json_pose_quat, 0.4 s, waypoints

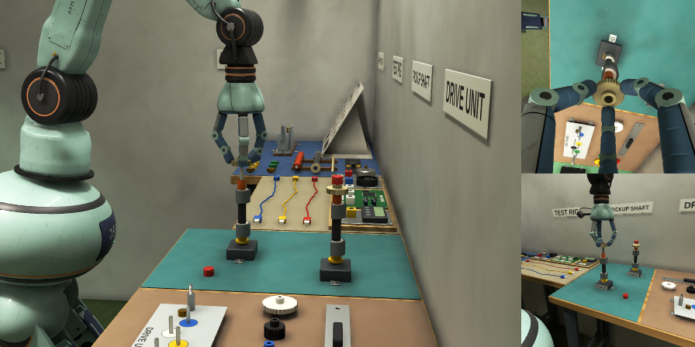R 351 -149 1007, 0 -1 -100, 89 -45 0, 32, tips 0 -24 146, 21 12 147, -21 12 146. Base. Camera 292 -1378 1230, 8 98 -20, 100 -8 0
{"arm": {"position": [0.351, -0.149, 1.007], "rotation": [0.002, 0.852, 0.524, -0.003], "gripper": 0.032, "thumb": [0.000, -0.024, 0.146], "index": [0.021, 0.012, 0.147], "middle": [-0.021, 0.012, 0.146]}, "base": [0.000, 0.000, 0.000]}

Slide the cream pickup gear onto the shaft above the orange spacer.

{"arm": {"position": [0.351, -0.149, 0.995], "rotation": [0.003, 0.852, 0.524, -0.003], "gripper": 0.017, "thumb": [0.000, -0.018, 0.144], "index": [0.014, 0.008, 0.144], "middle": [-0.015, 0.008, 0.143]}}
